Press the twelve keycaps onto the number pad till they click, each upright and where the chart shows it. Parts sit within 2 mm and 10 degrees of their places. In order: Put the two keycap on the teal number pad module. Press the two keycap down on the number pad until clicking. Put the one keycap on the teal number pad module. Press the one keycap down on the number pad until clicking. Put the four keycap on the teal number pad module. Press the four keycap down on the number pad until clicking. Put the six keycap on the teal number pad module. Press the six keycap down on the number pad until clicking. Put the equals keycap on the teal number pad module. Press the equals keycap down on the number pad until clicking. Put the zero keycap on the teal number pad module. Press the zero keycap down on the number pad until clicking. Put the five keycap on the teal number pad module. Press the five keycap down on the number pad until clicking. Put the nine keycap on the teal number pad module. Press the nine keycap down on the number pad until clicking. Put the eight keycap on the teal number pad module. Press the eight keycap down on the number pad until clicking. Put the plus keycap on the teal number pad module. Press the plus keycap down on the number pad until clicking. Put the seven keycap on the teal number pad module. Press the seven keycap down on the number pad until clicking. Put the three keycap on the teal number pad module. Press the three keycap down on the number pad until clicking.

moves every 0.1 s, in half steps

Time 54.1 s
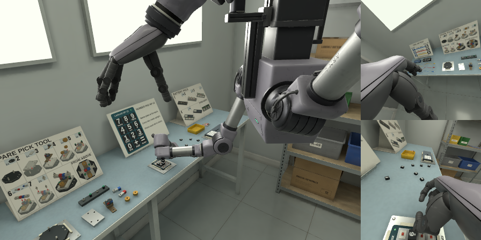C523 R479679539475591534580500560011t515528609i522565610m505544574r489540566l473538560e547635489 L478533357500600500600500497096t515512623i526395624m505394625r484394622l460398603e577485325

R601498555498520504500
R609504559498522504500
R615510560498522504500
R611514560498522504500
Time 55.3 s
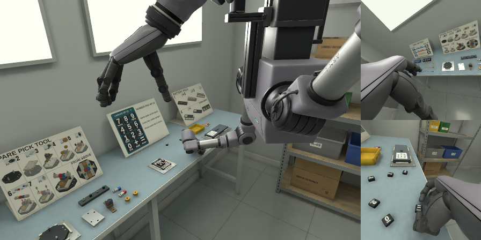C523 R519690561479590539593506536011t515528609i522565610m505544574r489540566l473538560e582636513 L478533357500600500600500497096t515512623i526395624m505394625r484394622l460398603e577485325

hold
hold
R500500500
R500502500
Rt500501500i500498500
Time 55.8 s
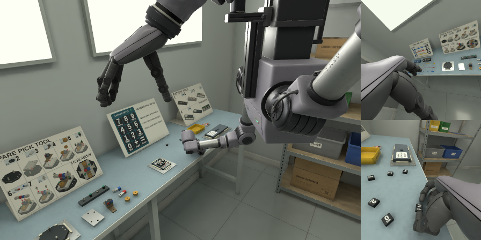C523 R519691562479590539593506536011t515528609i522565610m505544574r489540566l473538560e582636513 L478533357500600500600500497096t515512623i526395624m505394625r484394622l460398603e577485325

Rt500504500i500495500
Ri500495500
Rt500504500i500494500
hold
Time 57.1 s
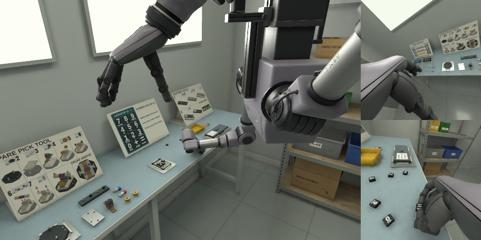C523 R518688562479590539593506537004t516532608i522558610m505544568r489540560l473538554e582636514 L478533357500600500600500497096t515512623i526395624m505394625r484394622l460398603e577485325

R485474488500478498500m500500497r500501497l500501498
R471478475498460498500
R458480464498442500500m500500497r500501498l500501498
R449484457500426500500
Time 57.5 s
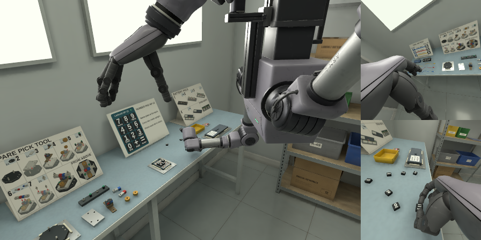C523 R512683556470590530579506561004t516532608i522558610m505544565r488541557l473539552e585636510 L478533357500600500600500497096t515512623i526395624m505394625r484394622l460398603e577485325

R445486454500420500500
R438488450500416500500i499493496m500501499r500501499l500501499
R436490451500414500500
R436492451500414500500
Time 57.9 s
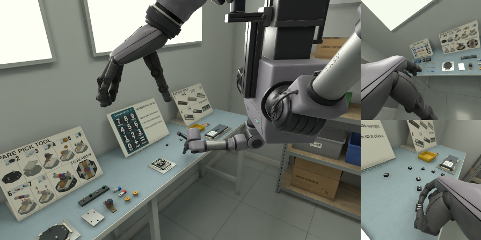C523 R499681545459591508531506595004t516532608i522558610m505545563r488542556l472540551e591637504 L478533357500600500600500497096t515512623i526395624m505394625r484394622l460398603e577485325

R437496453500414500500
R435498453500414500500
R435500453500416500500
R441502456500426500500
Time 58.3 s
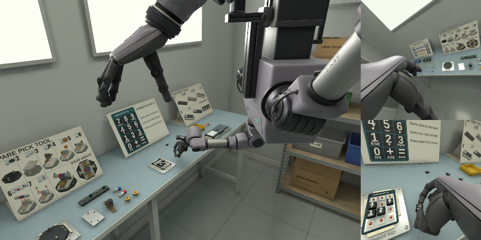C523 R486680534463592484470505595004t515532608i522558610m505545563r488542556l472540551e592636506 L478533357500600500600500497096t515512623i526395624m505394625r484394622l460398603e577485325

R450506461498438500500
R463514472498454500500
R476518484498470502500
R489516493500486502500
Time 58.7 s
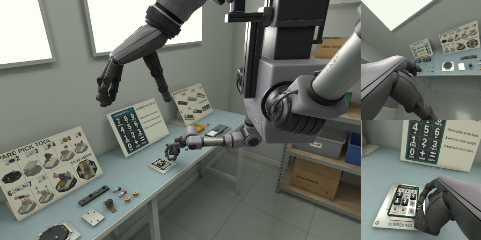C523 R478683528471592472440505580004t515532608i522558610m505545563r488542556l472540551e588636508 L478533357500600500600500497096t515512623i526395624m505394625r484394622l460398603e577485325

hold
hold
R500500500498500500500
hold
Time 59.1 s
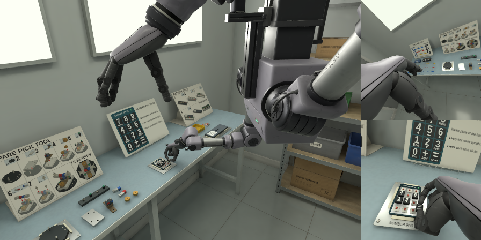C523 R477684528471591472438505578004t515532608i522558610m505545563r488542556l472540551e588636508 L478533357500600500600500497096t515512623i526395624m505394625r484394622l460398603e577485325

hold
R497500492505498506500
R493500487509498513500
R492502483510498515500
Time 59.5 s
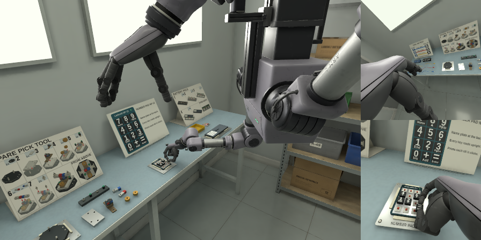C523 R476684526468591474437500578004t515532608i522558610m505545563r488542556l472540551e588637506 L478533357500600500600500497096t515512623i526395624m505394625r484394622l460398603e577485325

R493504487510498515500
R495506492
R500508496502500504500
R500508500
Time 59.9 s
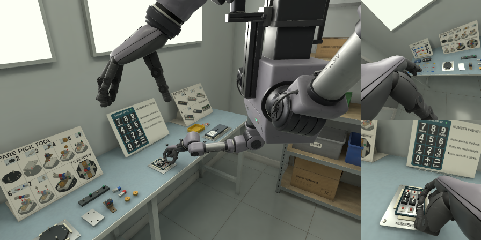C523 R475684525462590478437492577004t515532608i522558610m505545563r488542556l472540551e589637502 L478533357500600500600500497096t515512623i526395624m505394625r484394622l460398603e577485325

R500510502
R500508500
R498506500
R500504500
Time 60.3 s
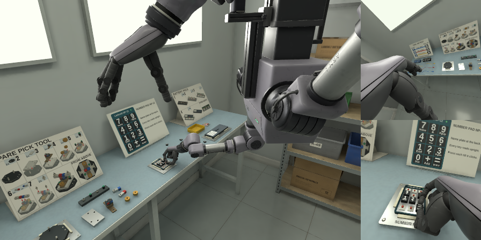C523 R475686525462590478437492577004t515532608i522558610m505545563r488542556l472540551e589637502 L478533357500600500600500497096t515512623i526395624m505394625r484394622l460398603e577485325

hold
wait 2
Rt500505499i499494497
Rt500502500i500498499
Rt500499500i500501500
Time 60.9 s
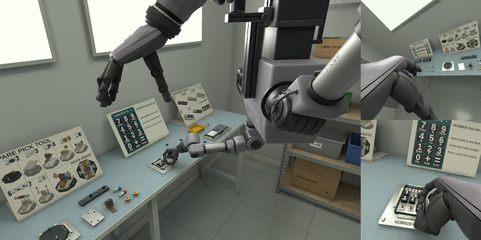C523 R475686525462590478437492577004t515532608i522558610m505545563r488542556l472540551e589637502 L478533357500600500600500497096t515512623i526395624m505394625r484394622l460398603e577485325

hold
Rt500498500i500501500
Ri500502500
Rt500498500i500502500
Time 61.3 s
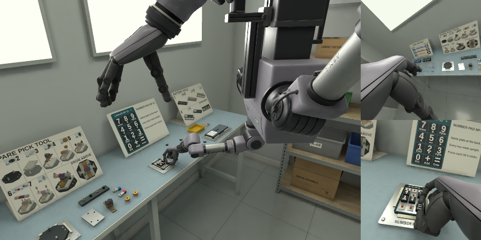C523 R475686525462590478437492577007t515530608i522559610m505545563r488542556l472540551e589637502 L478533357500600500600500497096t515512623i526395624m505394625r484394622l460398603e577485325

Rt500499500i500502500
R500498500i500502500m500499503r500499503l500499502
R500490500t500498500i500504500m500499507r500498506l500499504
R496482500t500499500m500498507r500497506l500499504
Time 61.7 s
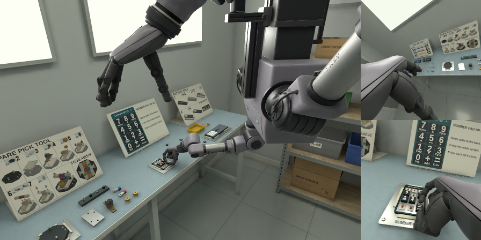C523 R475686525462590478437492577009t515529608i522562610m505544566r488541559l473539553e589637502 L478533357500600500600500497096t515512623i526395624m505394625r484394622l460398603e577485325

R487484505498498496500m500500506r500499506l500499505
R479490510495496492500m500500505r500500504l500499504
R479498512495496494500r500500503l500499504
R485504508498498496500r500500502
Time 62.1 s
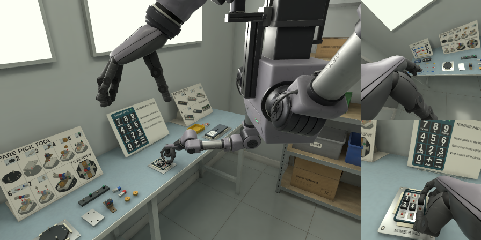C523 R472684526465590475435496576011t515528608i522564610m505543573r489540565l473538558e585637505 L478533357500600500600500497096t515512623i526395624m505394625r484394622l460398603e577485325

R494512503
R496514500500500498500
R500518500
R502522500
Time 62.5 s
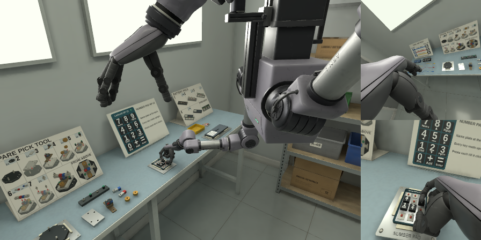C523 R471685527467591474435497576011t516527607i522564610m505543574r489540566l473537559e583637506 L478533357500600500600500497096t515512623i526395624m505394625r484394622l460398603e577485325

R502520500
R502518500500500500500
Rt498501503
R502518498t497501503
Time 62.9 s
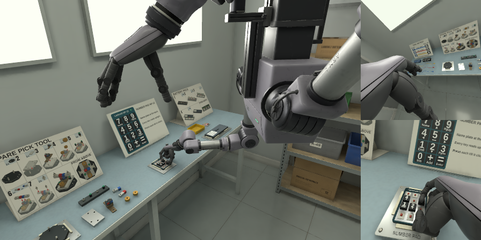C523 R471686527467591474435498576010t518528606i522564610m505543574r489540566l473537559e583637506 L478533357500600500600500497096t515512623i526395624m505394625r484394622l460398603e577485325

hold
Rt496501504
Rt496500504
Rt495500505
R504516500t495499505
R504508500t495498505
